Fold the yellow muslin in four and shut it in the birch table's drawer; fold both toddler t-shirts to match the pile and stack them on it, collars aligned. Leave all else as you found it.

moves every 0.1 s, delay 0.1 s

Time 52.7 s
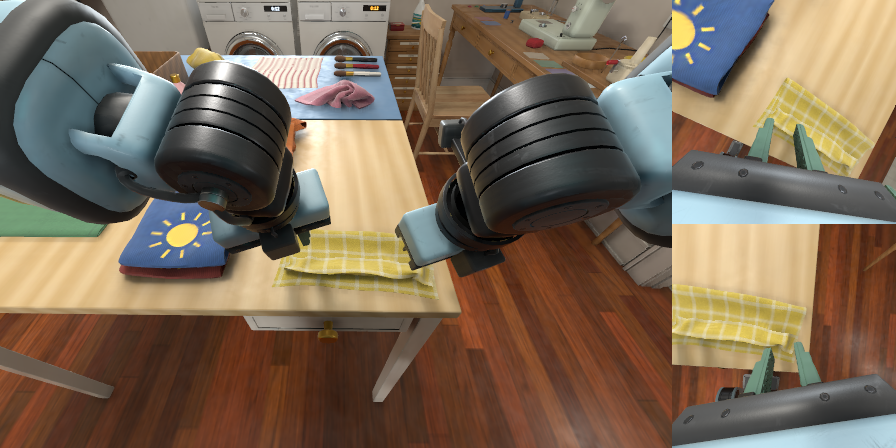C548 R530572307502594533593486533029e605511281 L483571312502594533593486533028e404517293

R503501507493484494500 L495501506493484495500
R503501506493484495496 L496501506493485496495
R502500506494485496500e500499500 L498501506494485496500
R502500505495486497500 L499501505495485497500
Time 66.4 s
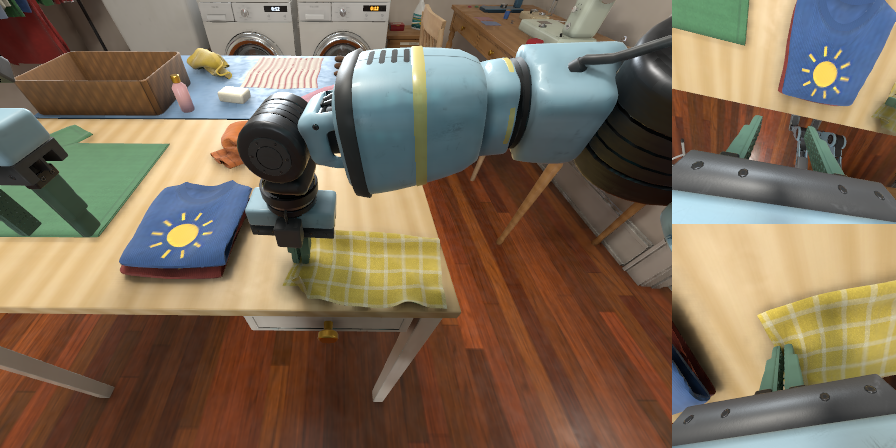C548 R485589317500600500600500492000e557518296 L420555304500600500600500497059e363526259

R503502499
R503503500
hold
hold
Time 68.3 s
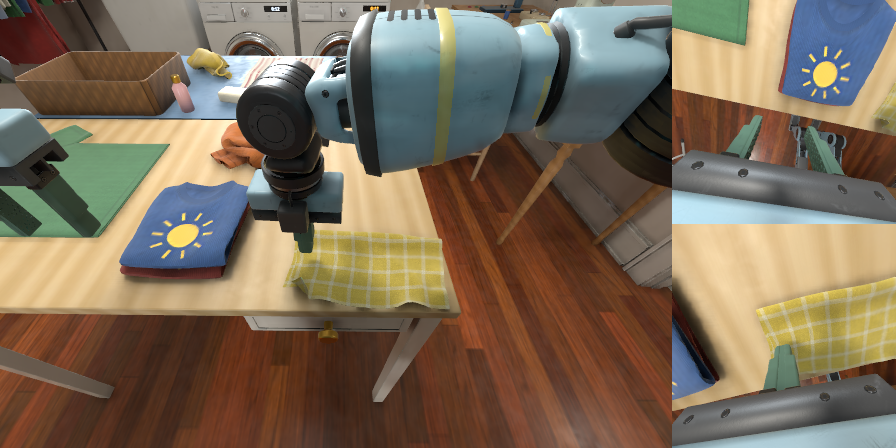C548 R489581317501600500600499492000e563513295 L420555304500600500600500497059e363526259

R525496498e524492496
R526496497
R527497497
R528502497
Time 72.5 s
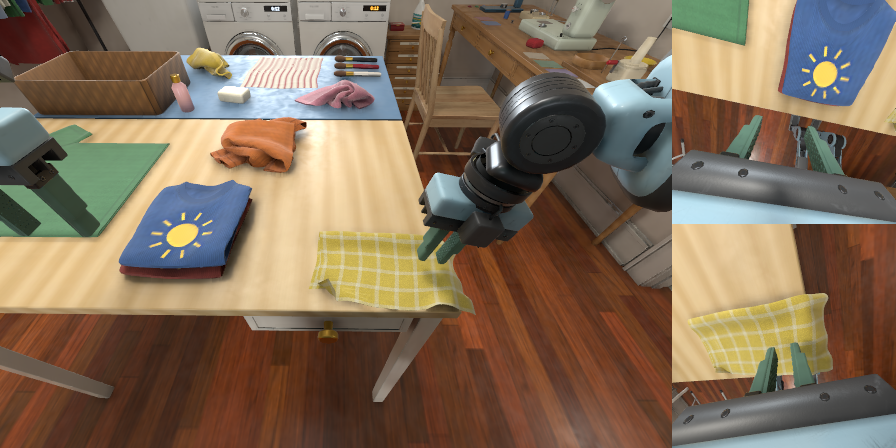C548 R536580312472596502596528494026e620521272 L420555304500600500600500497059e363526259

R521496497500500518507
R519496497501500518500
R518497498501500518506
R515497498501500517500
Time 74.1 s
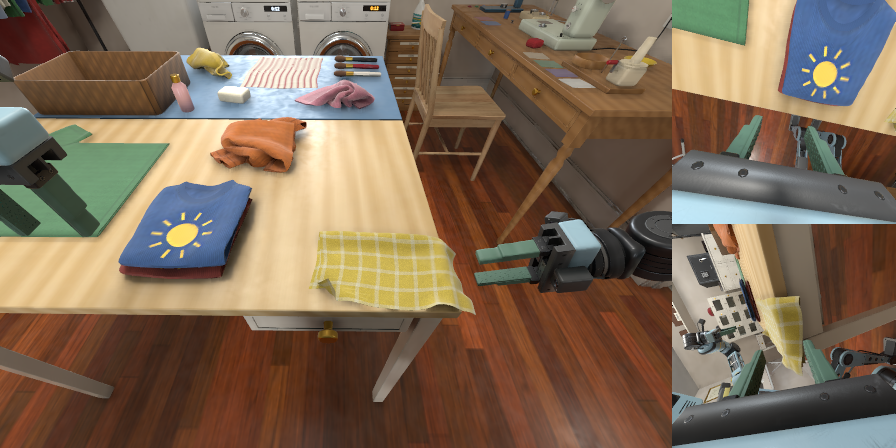C548 R554586310404528506528596498054e640548242 L420555304500600500600500497059e363526259

R502507499500500509500e497525495
R502504500e498516496
R501502500500500502503
hold
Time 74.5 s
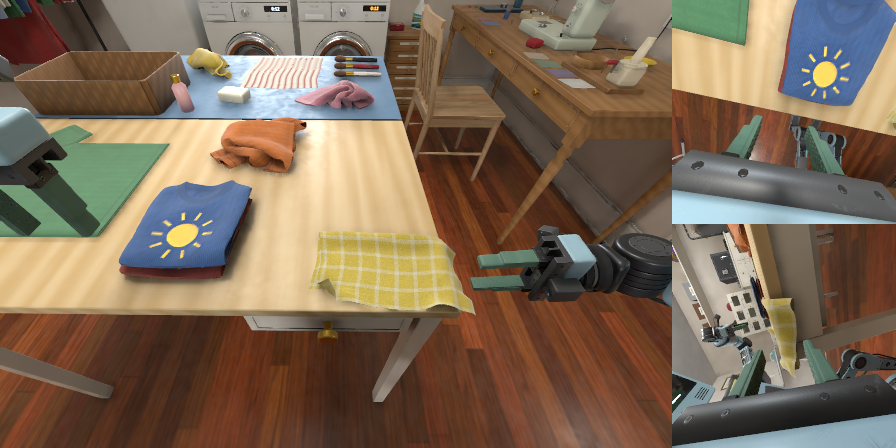C548 R554589310402518506518598499054e639555240 L420555304500600500600500497059e363526259

hold
hold
hold
R497501500500500500506
R495502500500500500513
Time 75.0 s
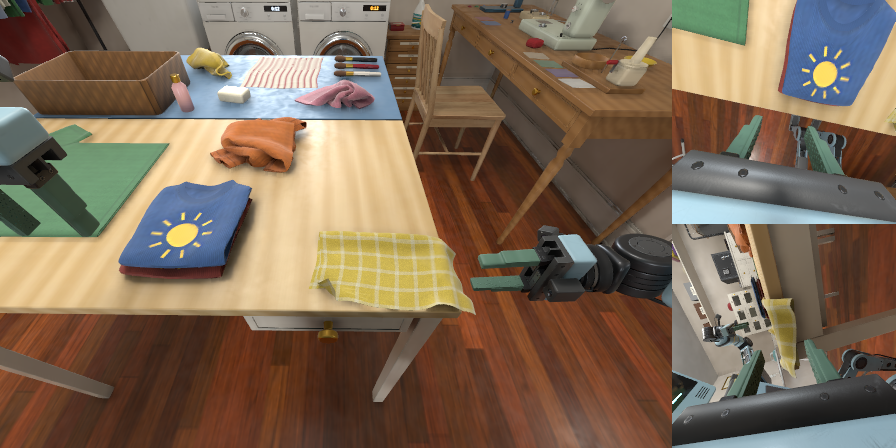C548 R554589310402518506518598499063e639556240 L420555304500600500600500497059e363526259

R493502500
R492502500e498507501
R490501500e497509501
R488500500e497508502
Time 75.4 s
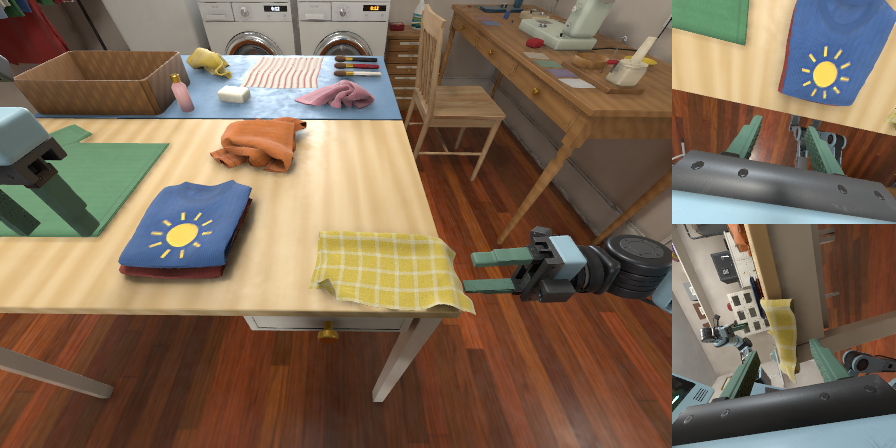C548 R551590310402518506518598499070e638558241 L420555304500600500600500497059e363526259

R486499500e497507503
R485500500e496510503
R489499500e497509501
R492500500e498506501
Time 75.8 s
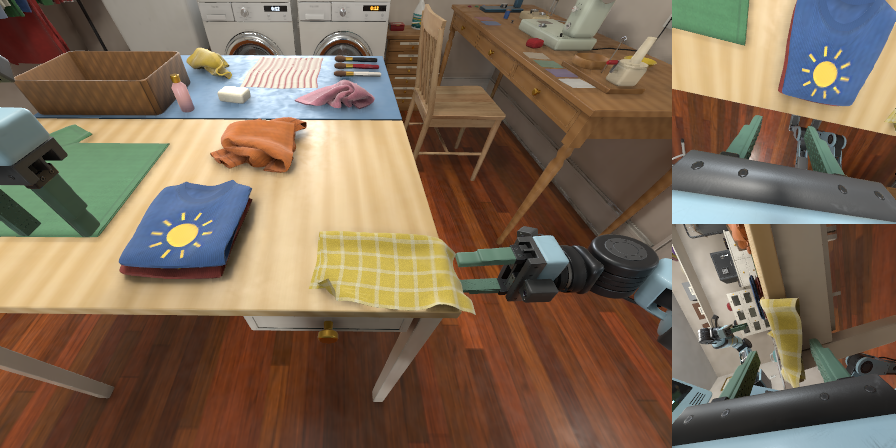C548 R545590310402518506518598499070e636562242 L420555304500600500600500497059e363526259

Re499502501
hold
hold
R500500500500500500490
Re500503498
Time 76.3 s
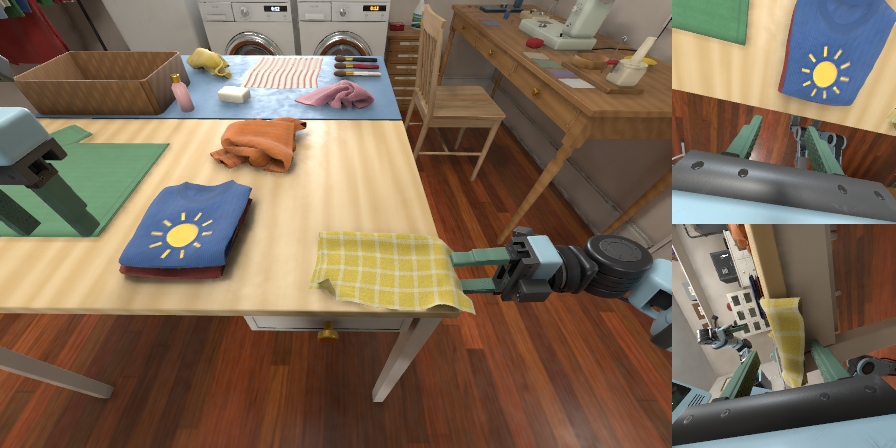C548 R544589310402518506518598499070e636563242 L420555304500600500600500497059e363526259

hold
hold
hold
hold
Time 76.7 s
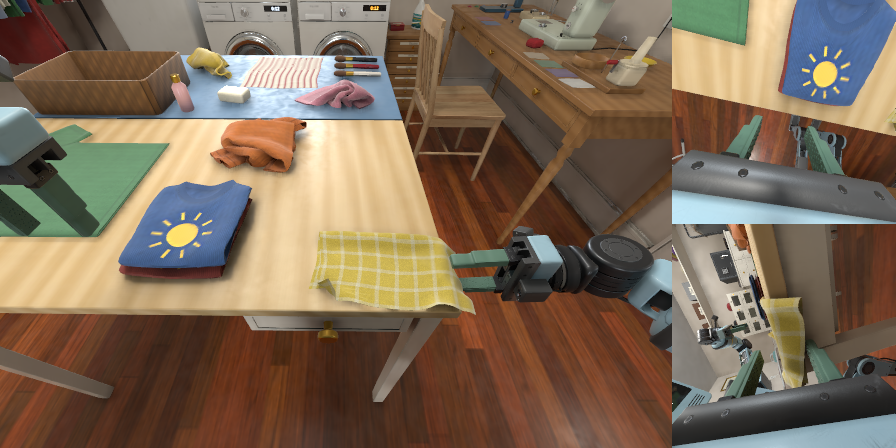C548 R544589310402518506518598499060e636563242 L420555304500600500600500497059e363526259

R501500500500500500490
Re500503497
R501500500
hold
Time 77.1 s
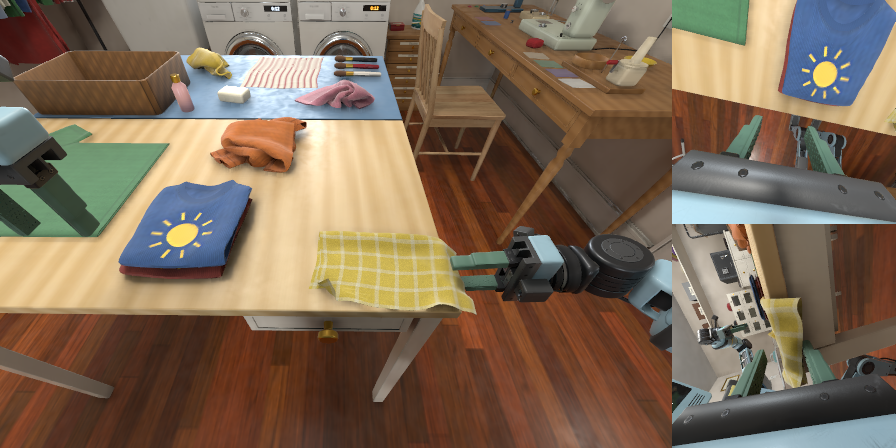C548 R544589310402518506518598499050e636564241 L420555304500600500600500497059e363526259

hold
R500499500500500500490
hold
Re499504498
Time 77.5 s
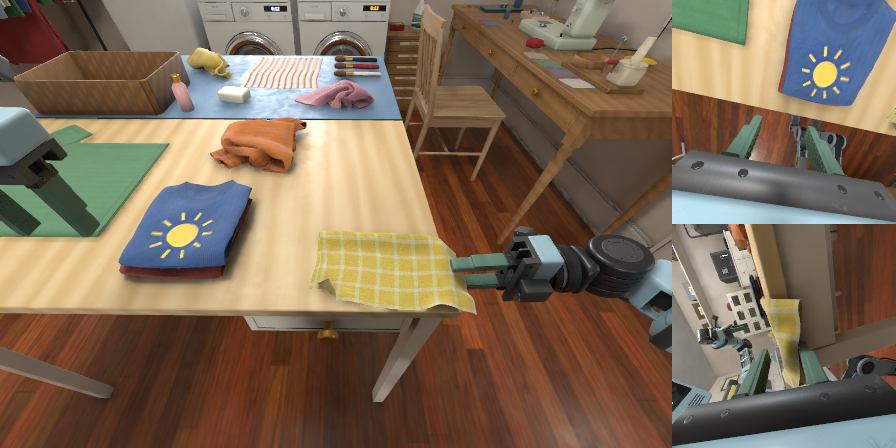C548 R544589310402518506518598499040e636564241 L420555304500600500600500497059e363526259

R501500500500500500490
hold
hold
R500500500500500500490e499504499
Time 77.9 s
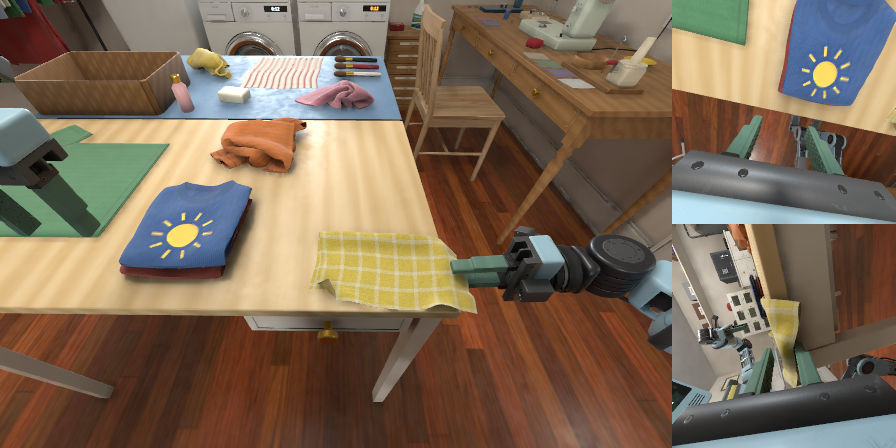C548 R544589310402518506518598499030e636565241 L420555304500600500600500497059e363526259

Re499505498
hold
hold
hold
R500500500500500500490
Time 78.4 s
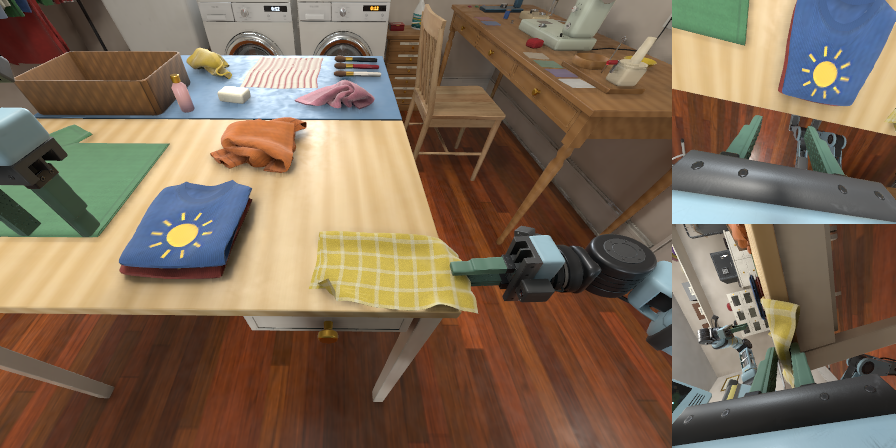C548 R544589310402518506518598499020e635566240 L420555304500600500600500497059e363526259

hold
hold
hold
R500500500500500500494
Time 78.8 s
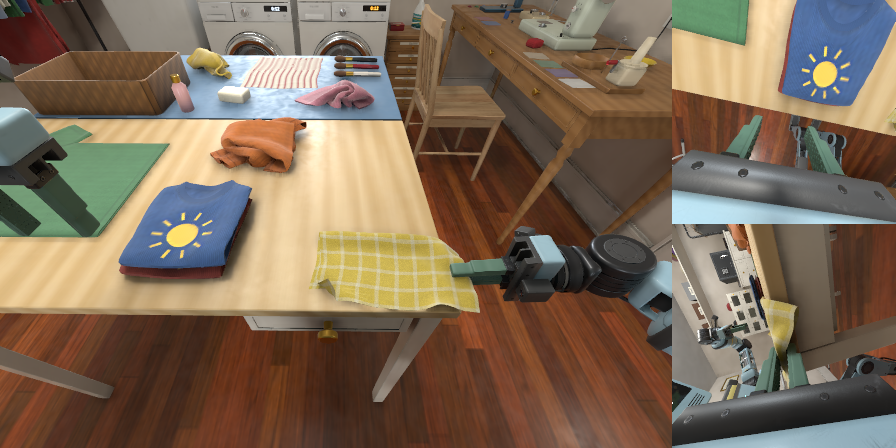C548 R545589310402518506518598499011e635566240 L420555304500600500600500497059e363526259

R500500500500500500494
R500500500500500500495
R500500500500500500495
R500500500500500500495
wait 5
R500496500
R500491500
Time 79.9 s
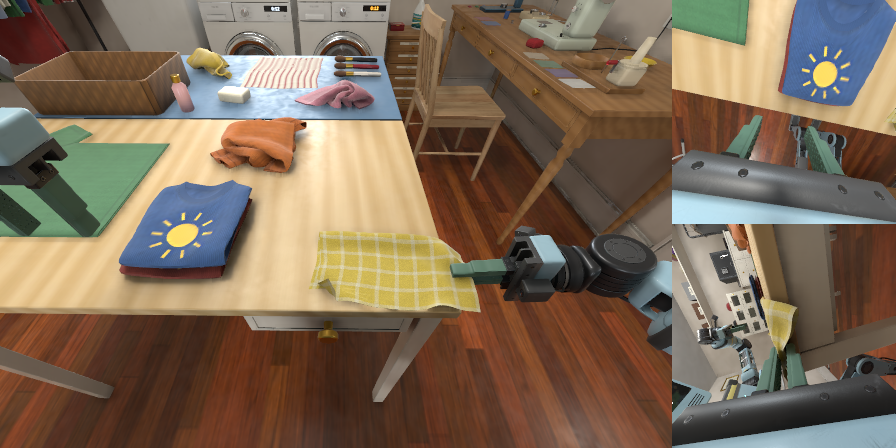C548 R545589310402518506518598499009e635566240 L420555304500600500600500497059e363526259

R500488500
R500488500
R499487500500500498500
R497488500500500496500
